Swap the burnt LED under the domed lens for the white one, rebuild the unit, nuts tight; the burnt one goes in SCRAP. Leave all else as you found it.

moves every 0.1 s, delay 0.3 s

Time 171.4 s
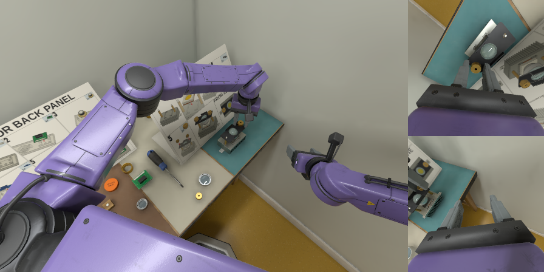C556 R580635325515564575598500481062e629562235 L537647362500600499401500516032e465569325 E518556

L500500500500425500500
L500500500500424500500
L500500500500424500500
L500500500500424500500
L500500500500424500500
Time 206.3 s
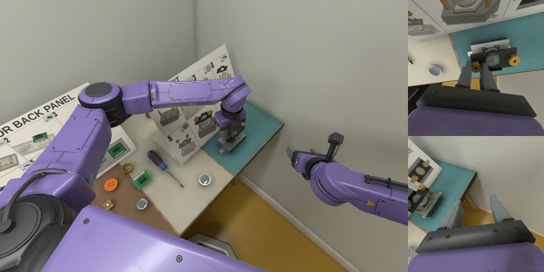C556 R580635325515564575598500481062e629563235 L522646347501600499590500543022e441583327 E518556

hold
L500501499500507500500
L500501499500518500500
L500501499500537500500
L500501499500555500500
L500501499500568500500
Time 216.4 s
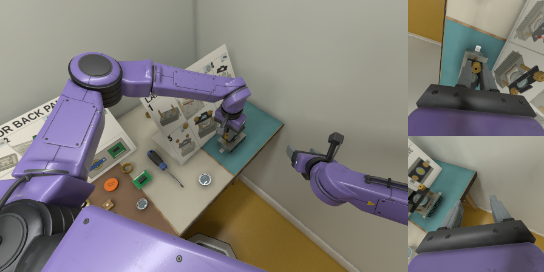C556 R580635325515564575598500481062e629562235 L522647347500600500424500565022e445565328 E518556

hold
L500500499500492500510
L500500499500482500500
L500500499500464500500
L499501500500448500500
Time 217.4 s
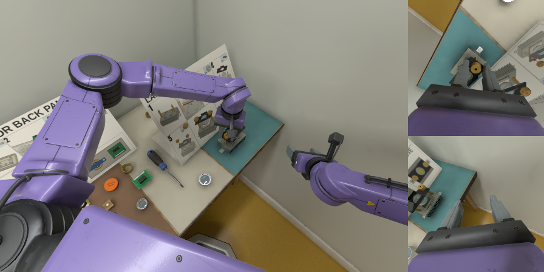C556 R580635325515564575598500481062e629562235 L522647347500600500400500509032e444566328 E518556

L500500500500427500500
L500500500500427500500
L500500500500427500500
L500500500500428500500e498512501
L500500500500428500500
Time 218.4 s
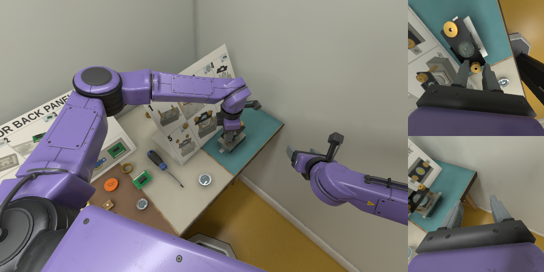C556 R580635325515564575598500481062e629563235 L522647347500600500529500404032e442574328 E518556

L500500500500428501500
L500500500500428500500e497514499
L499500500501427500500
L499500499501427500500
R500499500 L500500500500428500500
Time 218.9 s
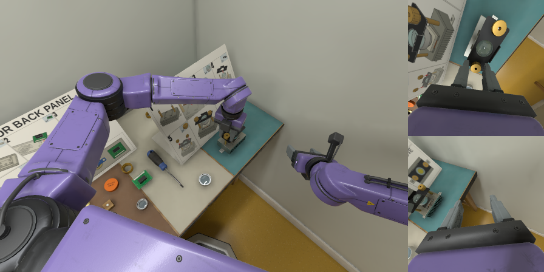C556 R580635325515564575598500481062e629563235 L522647347500600499596500471032e442578328 E518556

L500500499500428500500
L500500500500428500500
L500500500500427501500e500517497
L500500500500427501500
L500500500500427500500
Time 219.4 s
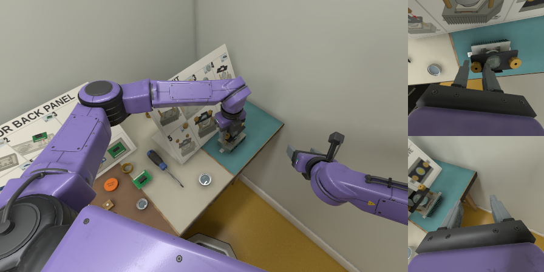C556 R580635325515564575598500481062e629562235 L522647347500600500578500563032e441583328 E518556

L500501500500431500500
L500500500500450500500
L500500500500471500500
hold
hold
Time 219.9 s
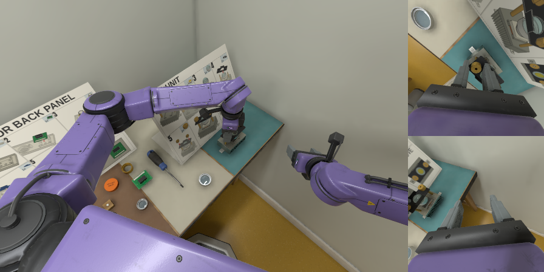C556 R580635325515564575598500481062e629562235 L522647347500600500496500600032e441589326 E518556

hold
hold
L500500500500508500481
L500500500500518500500
L500500499500537500500
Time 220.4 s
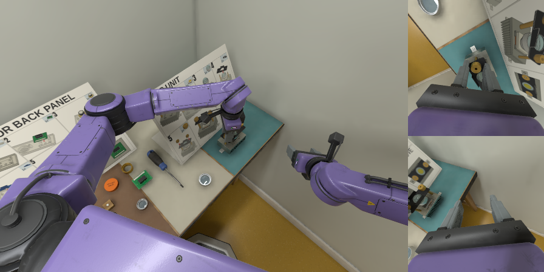C556 R580635325515564575598500481062e629562235 L522647347500600500486500599032e441590326 E518556

L500500499500555500500
L500500499500568500500
L500500499500574500500
L500500499500576500500
L500500499500577500500
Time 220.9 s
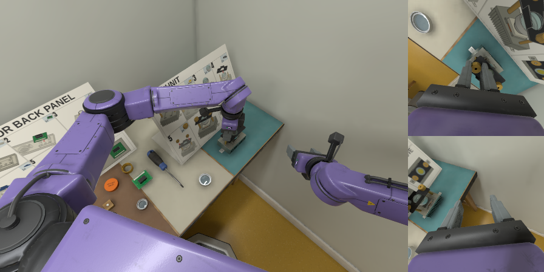C556 R580635325515564575598500481062e629562235 L522647347500600500535500594022e441587327 E518556

L500500499500577500500
L500500499500577500500
L500499499500577500500
L500499499500577500500e502490501
L500499499500577500500
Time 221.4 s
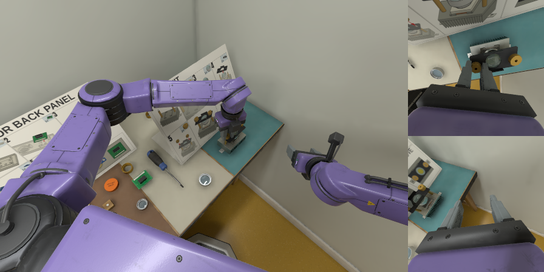C556 R580635325515564575598500481062e629562235 L522647347500600500598500518022e441580328 E518556

L500499499500578500500
L500499499500578500500
L499499499500578500500
L499499499500577500500
L499499499500577500500
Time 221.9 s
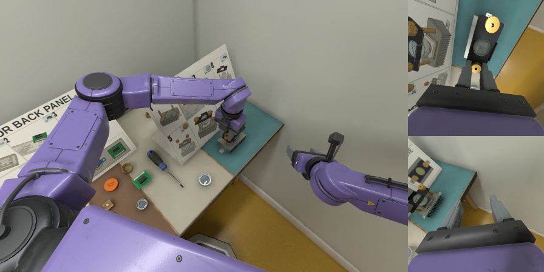C556 R580635325515564575598500481062e629562235 L522647347500600500565500424022e442576328 E518556

L499499499500577500500
L500499499500577500500
L500499499500577500500
L500499499500578500500
L500499499500578500500e503494500
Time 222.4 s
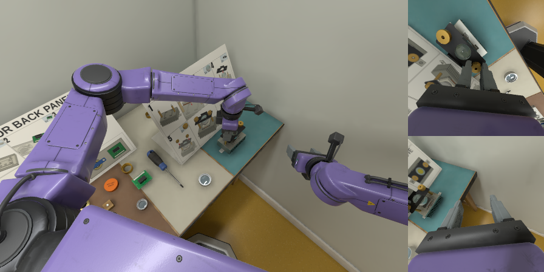C556 R580635325515564575598500481062e629562235 L522647347500600500467500405022e443571328 E518556

L500499499500578500500
L500499499500577500500
L499499499500577500500
L499499499500577500500
L500499500500574500500
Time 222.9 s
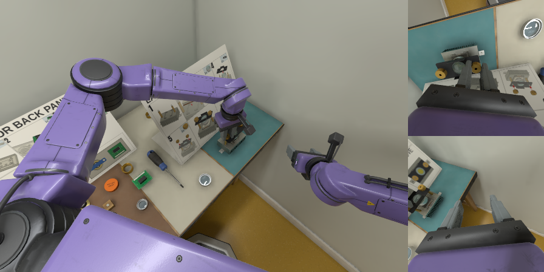C556 R580636325515564575598500481062e629563235 L522648347500600500402500481022e444568328 E518556

L500499500500554500500
L500499499500532500500
hold
hold
hold
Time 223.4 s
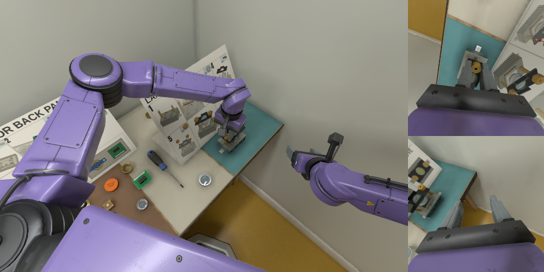C556 R580636325515564575598500481062e629563235 L522648347500600500421500561022e445565328 E518556

hold
L500499499500492500510
L500500499500482500500
L500500500500464500500
L499500500500448500500
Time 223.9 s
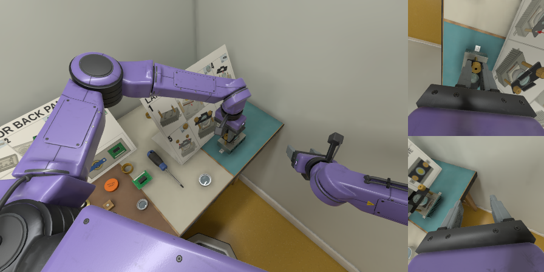C556 R580636325515564575598500481062e629563235 L522648347500600500423500564024e445565328 E518556

L499500501500437500500
L499500501500431500500e498510501
L500500500500429500500
L500500500500428500500
L500499500500428500500
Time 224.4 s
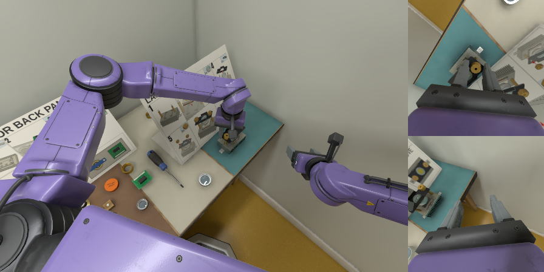C556 R580636325515564575598500481062e629563235 L522647347500600500400500504032e445567328 E518556

L500500500500428500500
L500500500500428500500
L500500500501428500500
L500500500501428500500
L500500499500428500500e497511501
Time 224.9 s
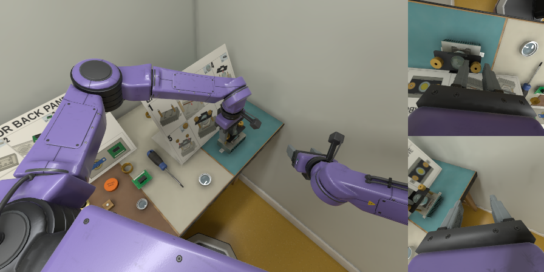C556 R580635325515564575598500481062e629562235 L522647347500600500440500420032e444569328 E518556

L500500499500428500500
L499500500500428500500
L499500500500428500500
L500500500501428500500
L500500500500428500500e497515499
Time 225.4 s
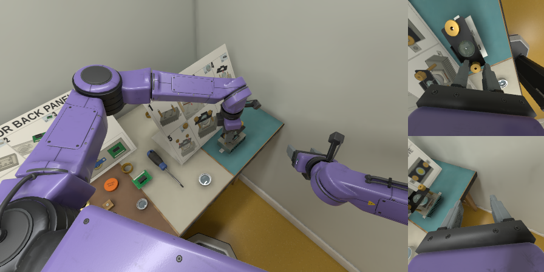C556 R580635325515564575598500481062e629562235 L522647347500600500533500405032e443573328 E518556

L500500500500428500500
L500500500500428500500
L500501500500428500500
L500500500500428501500
L500500500500428500500
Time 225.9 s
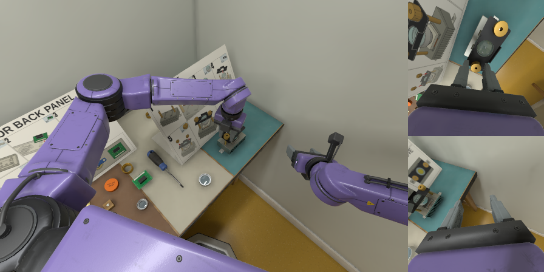C556 R580636325515564575598500481062e629563235 L522648347500600500596500474032e441579328 E518556

L500500500500428500500
L500500500501428500500
L500500500500428501500
L500500500500428500500
L500500499500428500500
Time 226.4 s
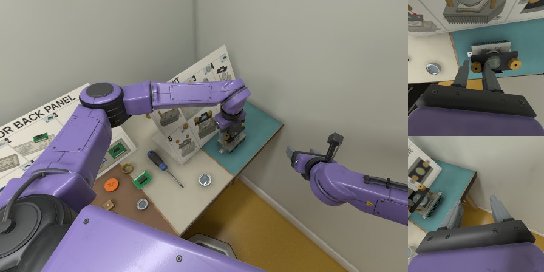C556 R580636325515564575598500481062e629563235 L522648347500600500576500565032e441584327 E518556

L500500500500431500500
L500500500500449500500
hold
hold
hold
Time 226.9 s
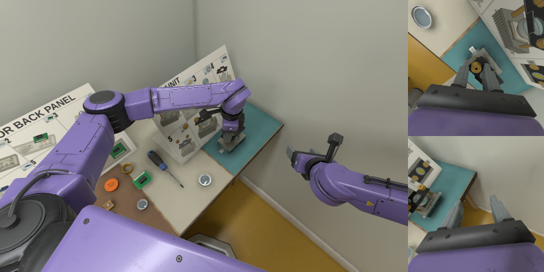C556 R580636325515564575598500481062e629563235 L522648347500600500494500600032e441589326 E518556

hold
hold
L500500500500508500480
L500500500500518500500
L500500499500537500500
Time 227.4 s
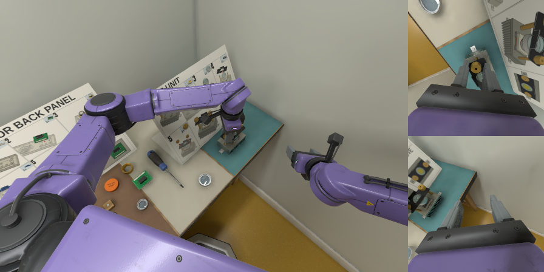C556 R580636325515564575598500481062e629563235 L522648347500600500483500599032e441590326 E518556

L500500499500555500500e501490503
L500500499500568500500
L500500499500574500500
L500500499500576500500
L500500499500577500500
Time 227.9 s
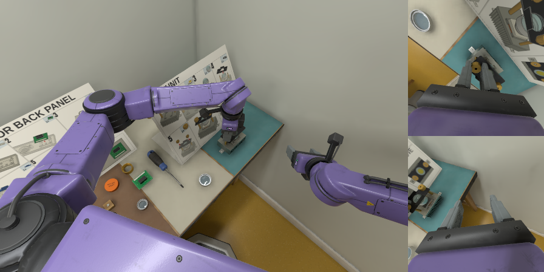C556 R580636325515564575598500481062e629563235 L522647347500600500533500594023e441586327 E518556

L500500499500577500500
L500499499500577500500
L500499499500577500500e501489501
L500499499500578500500
L500499499500578500500
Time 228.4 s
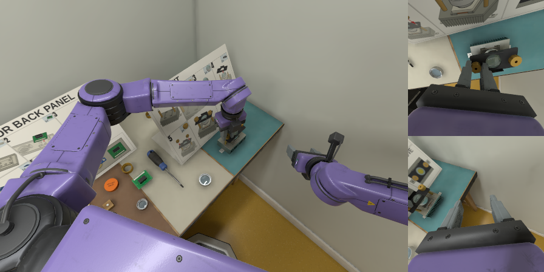C556 R580635325515564575598500481062e629562235 L522647347500600500598500520023e441580328 E518556

L500499499500578500500
L500499499500577500500
L500499499500577500500
L500499499500577500500
L500499499500577500500
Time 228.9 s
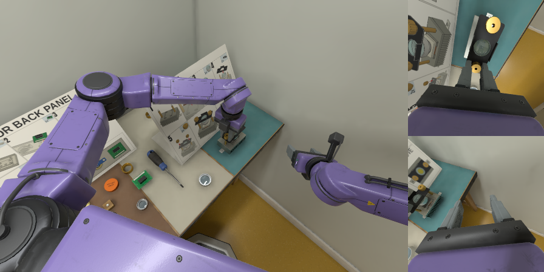C556 R580635325515564575598500481062e629562235 L522647347500600500566500425023e442575328 E518556

L500499499500577500500
L500499499500578500500
L500499499500578500500e503493500
L500499499500578500500
L500499499500577500500
